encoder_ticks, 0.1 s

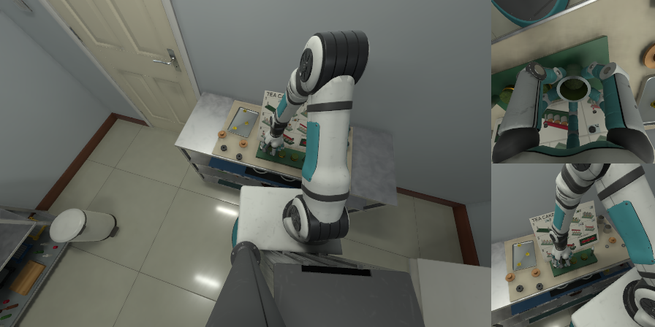R joints -9 41 121 1 18 4, 480 69 81, 0 0 -100, 100 9 0, 51, tips 0 -32 147, 32 -10 146, 20 28 146, -19 27 146, -31 -10 147. Torso joints 797. Base. Camera 2 191 919, 40 2 -92, 6 -100 0
1944,2514,3424,2056,2253,2088,51,0,-32,147,32,-10,146,20,28,146,-19,27,146,-31,-10,147,797,0,0,2048

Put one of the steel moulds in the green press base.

1944,2514,3424,2054,2254,2090,51,0,-33,146,33,-10,146,21,27,146,-19,28,146,-32,-10,147,797,0,0,2048
